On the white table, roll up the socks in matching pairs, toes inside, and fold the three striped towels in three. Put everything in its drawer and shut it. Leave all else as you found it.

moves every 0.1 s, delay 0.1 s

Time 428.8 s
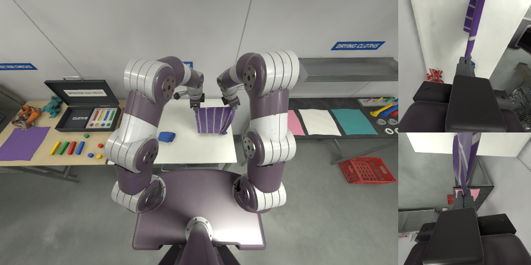C560 R546645376537592514473496596006e533547315 L491646377501598518499518402002e468550315 E500560

R500476524507500500500 L499476524506500500500
R500476524507500500500 L499476524506500500500
R500476524507500500500 L499476524507500500500
R500475524508500500500 L499475524507500500500
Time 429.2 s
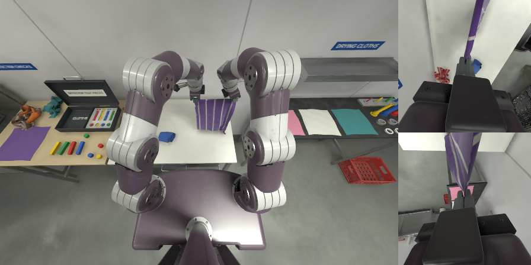C560 R546635386538590523473487595006e533546315 L491636388501597525499525403002e467550315 E500560

R500475524508500500495 L500475525507500500500
R499477522507499501500 L501477523506500500500
R499486514 L500485514504500500500
R500494504502500500500
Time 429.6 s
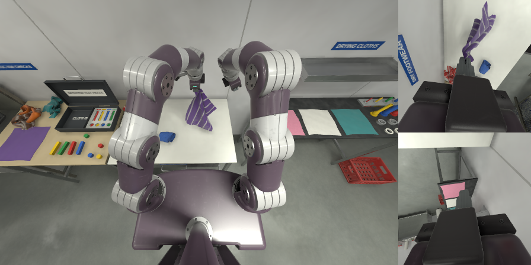C560 R546626396537587531473478594000e534547316 L491627398500594533499533406002e467551317 E500560

R500498499
hold
hold
hold
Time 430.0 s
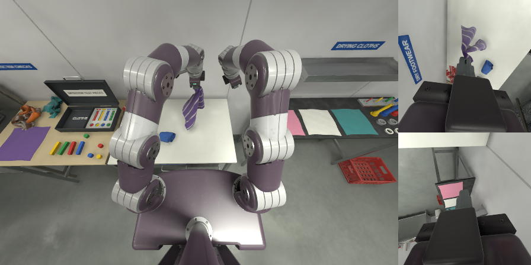C560 R546625397537587532473477594000e534546316 L490626398500594534499534406002e467551317 E500560

R500499499
hold
hold
hold
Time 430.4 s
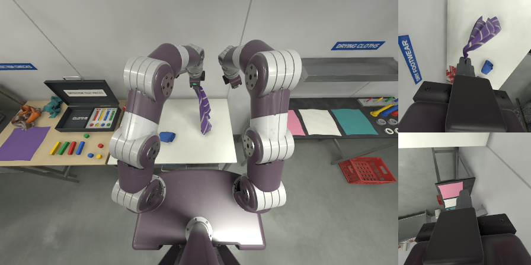C560 R546625397537587532473477594000e534546315 L490627398500594534499534406002e467551317 E500560

hold
hold
hold
hold
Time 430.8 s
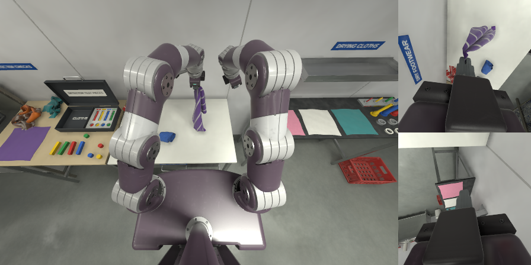C560 R546625397537587532473477594000e534546315 L490626398500594534499534406002e467551317 E500560

hold
hold
hold
hold
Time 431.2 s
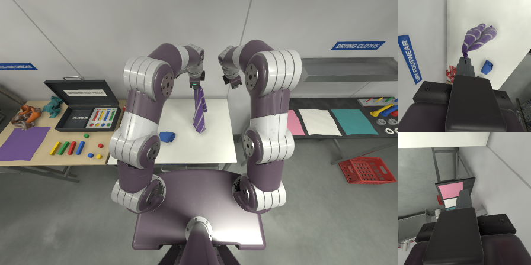C560 R546625397537587532473477594000e534546315 L490626398500594534499534406002e467551317 E500560

hold
hold
hold
hold
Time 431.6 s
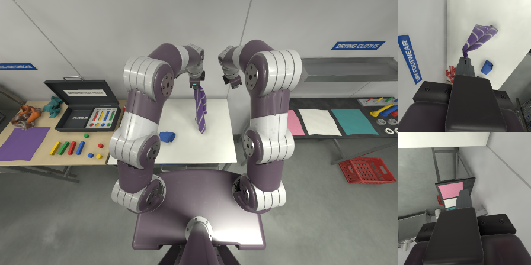C560 R546625397537587532473477594000e534546315 L490626398500594534499534406002e467551317 E500560

hold
hold
hold
hold
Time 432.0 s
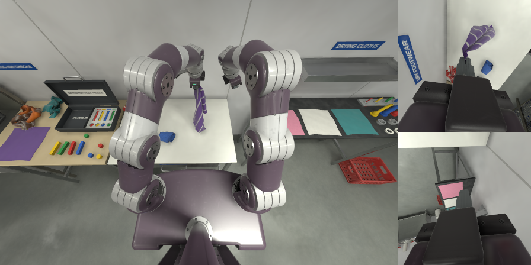C560 R546625397537587532473477594000e534546315 L490626398500594534499534406002e467551317 E500560

hold
hold
hold
hold
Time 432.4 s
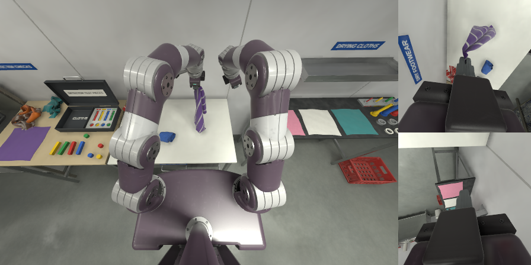C560 R546625397537587532473477594000e534546315 L490626398500594534499534406002e467551317 E500560

hold
hold
hold
hold
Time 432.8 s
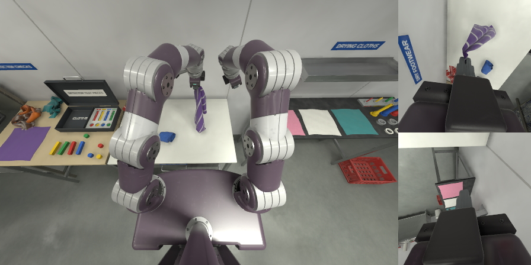C560 R546625397537587532473477594000e534546315 L490626398500594534499534406002e467551317 E500560

hold
hold
hold
hold
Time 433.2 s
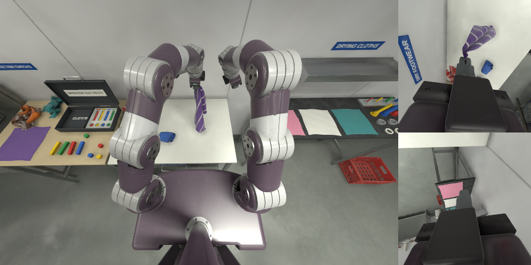C560 R546625397537587532473477594000e534546315 L490626398500594534499534406002e467551317 E500560

hold
hold
hold
hold
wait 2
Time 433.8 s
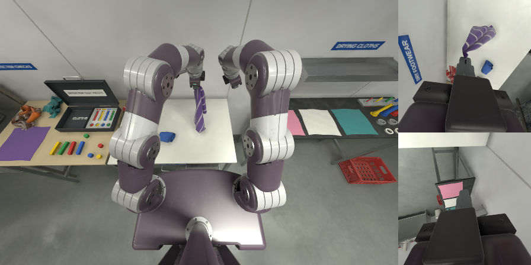C560 R546625397537587532473477594000e534546315 L490626398500594534499534406002e467551317 E500560

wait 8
L499499499500507502500
L498498499500514505500
L498498499500516506500
L498498498500516506500
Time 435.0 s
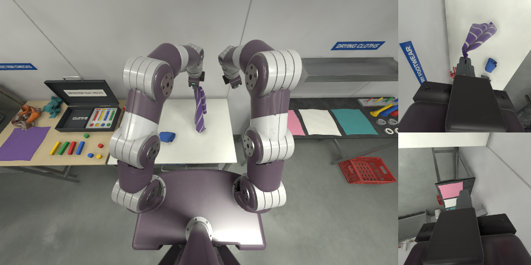C560 R546625397537587532473477594000e534546315 L490626398500594534482533407002e467551317 E500560

L498498498500517506500
L498498498501517506500
L498498499501516506500
L498498499500516506500
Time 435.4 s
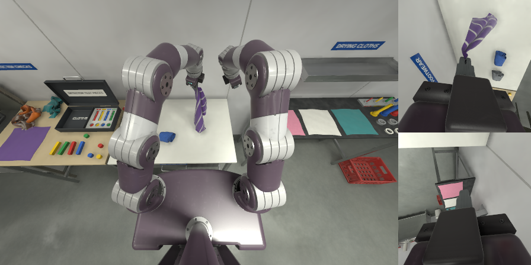C560 R546625397537587532473477594000e534546315 L489626398500594535458531415002e467550316 E500560

L499498499500517506500
L499498498500517506500
L498498498500516506500
L498498498500516506500
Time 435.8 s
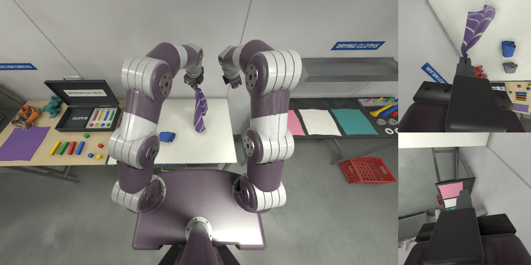C560 R546625397537587532473477594000e534546315 L489626398500594534436526428002e466550316 E500560

L498498498500517506500
L498498498500517506500
L498499499500516506500
L498499499500516506500
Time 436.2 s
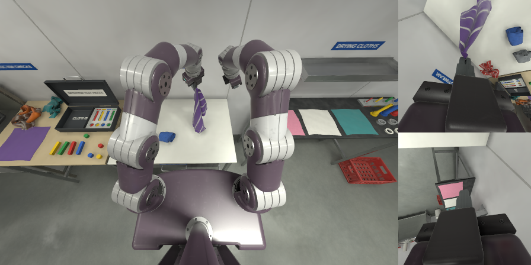C560 R546625397537587532473477594000e534546315 L488625398500594534418520446002e466550316 E500560

L499498499500517506500
L499498498500517506500
L498498498500516506500
L498498498500515505500
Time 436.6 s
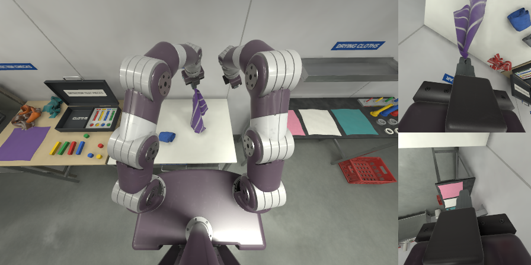C560 R546625397537587532473477594000e534546315 L488625398500594534406511468002e466549316 E500560

L499499498500510503500
hold
hold
L500499499
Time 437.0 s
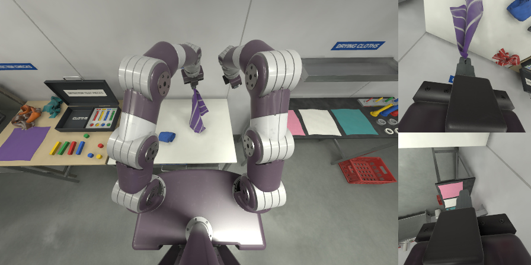C560 R546625397537587532473477594000e534546315 L488625398500594534403509476002e466549316 E500560

hold
hold
hold
hold
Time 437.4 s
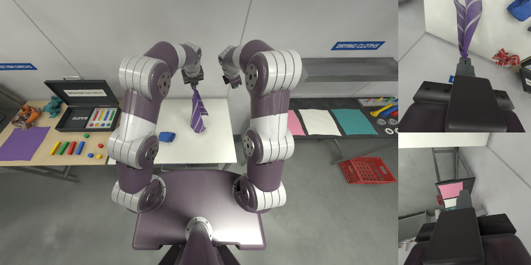C560 R546625397537587532473477594000e534546315 L488625398500594534403509476002e466549316 E500560

hold
hold
hold
hold
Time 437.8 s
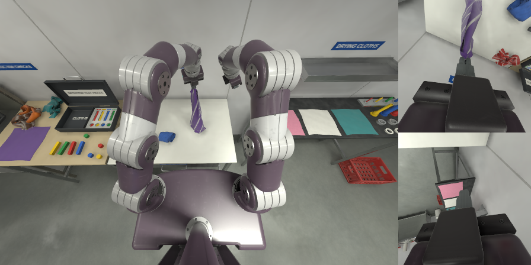C560 R546625397537587532473477594000e534546315 L488625398500594534403509476002e466549316 E500560

hold
hold
hold
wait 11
L499497487499500500500
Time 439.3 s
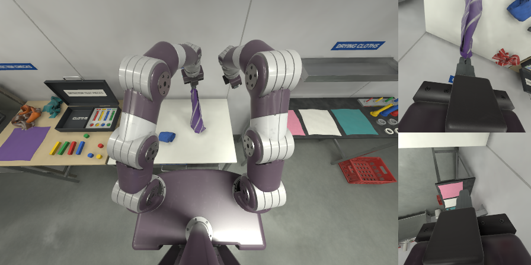C560 R546625397537587532473477594000e534546315 L488625398500594534403509476002e466549316 E500560

L499495476497500500500
L499494470496500500500
L500494469496500500500
L500495470496500500500
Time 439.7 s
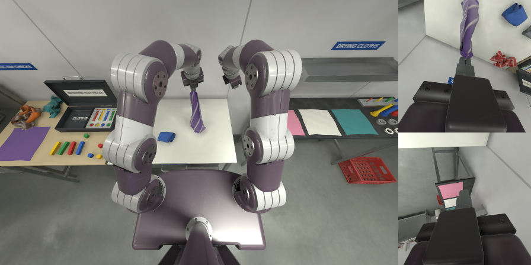C560 R546625397537587532473477594000e534546315 L487623389500595531403508476002e464544309 E500560

L500495471496500500500
L500495471496500500500
L499495472496500500500
L499496481497500500500
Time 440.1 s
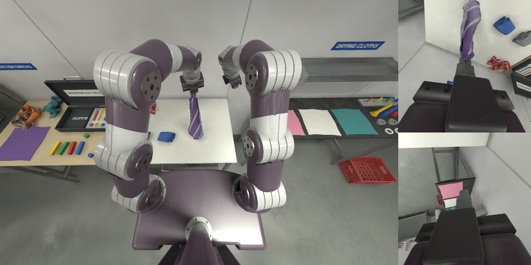C560 R546625397537587532473477594000e534547316 L487622377500596527403507476002e463539302 E500560

hold
hold
hold
hold
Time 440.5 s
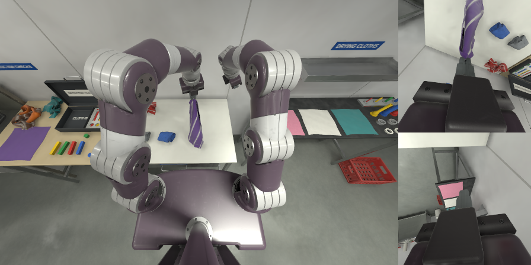C560 R546625397537587532473477594000e534547316 L487621374500597525403507475002e463539301 E500560

hold
hold
R500499499
R502502502502502501500
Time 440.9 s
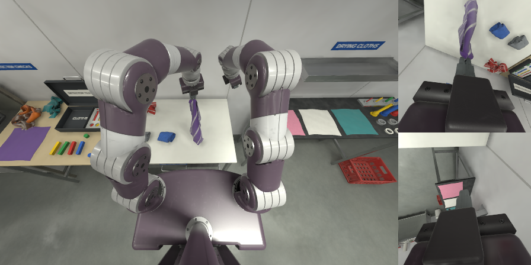C560 R546625397537587532473477594000e534547316 L487621374500597525403507475002e463539301 E500560

R506507507505504502500
R510514511509506504500
R512519515512509506500
R514525517514511510500
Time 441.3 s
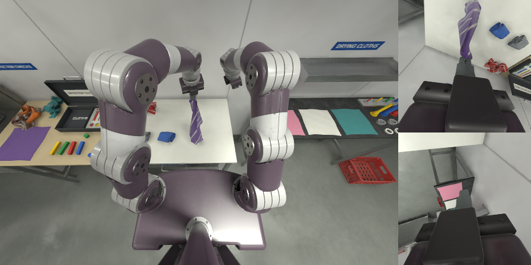C560 R549630401536585537481468593000e536549319 L487621374500597525403507475002e463539301 E500560

R514531518516512514500
R513538516517513518500
R508542512516514523500
R502547507514512528500
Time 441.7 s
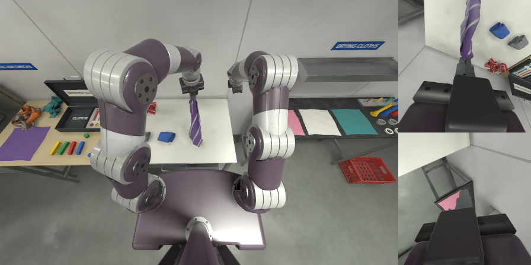C560 R555644408526583550507447584000e541555325 L487621374500597525403507475002e462539301 E500560

R492550504511504530500
R480549500505492527500
R471548491499482524500e520532518 Le500500501
R463549476493478525500e522536516
